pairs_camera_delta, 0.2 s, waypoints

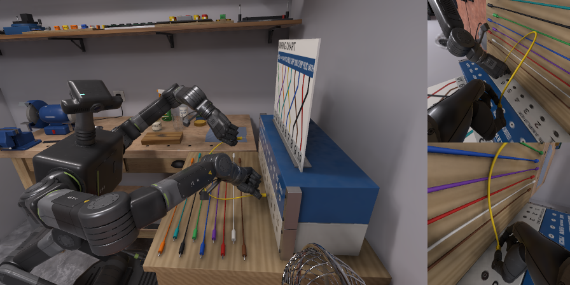R 162 179 753, 82 58 2, 5 -10 99, 1, tips 18 35 106, 19 58 108, 6 45 62, -10 43 56, -22 42 50. L 89 -13 844, 81 37 45, -10 -66 74, 1, tips 18 -35 106, 18 -57 108, 6 -45 62, -10 -43 55, -22 -42 50. Base. Camera 513, -4 -91 -41

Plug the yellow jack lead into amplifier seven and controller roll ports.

R: position x=+4 y=+0 z=+0 rotation rx=+0.3 ry=-0.1 rz=+0.3 grip=-1 thumb thumb_x=+2 thumb_y=+14 thumb_z=-7 index index_x=+3 index_y=-14 index_z=-9 middle middle_x=+0 middle_y=+0 middle_z=+1 ring ring_x=+0 ring_y=+0 ring_z=+1 little little_x=+1 little_y=+0 little_z=+0 | L: position x=+0 y=+1 z=+1 rotation rx=+0.2 ry=-0.4 rz=+0.0 grip=-1 thumb thumb_x=+1 thumb_y=-7 thumb_z=-3 index index_x=+1 index_y=+7 index_z=-3 middle middle_x=+0 middle_y=+1 middle_z=+1 ring ring_x=-1 ring_y=+2 ring_z=+1 little little_x=+0 little_y=+0 little_z=+0 | base forward=+0 left=+0 turn_left=+0.0
